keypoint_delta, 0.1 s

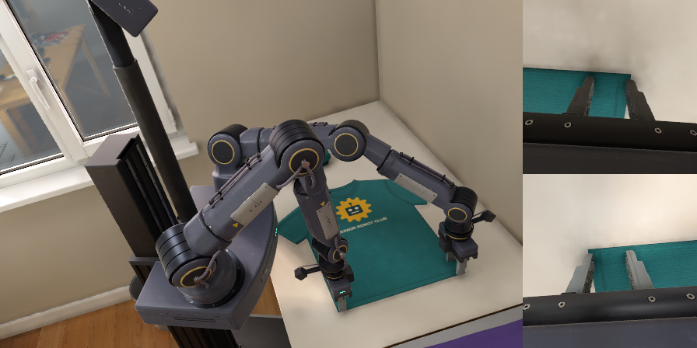R 1 1033 734, 0 100 0, -20 0 98, 40. L 330 1033 803, 0 100 -1, 20 -1 -98, 40. Base. Camera 1048, -13 60 79, 98 20 0

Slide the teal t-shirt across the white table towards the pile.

R499502500 L500502500 B500500500
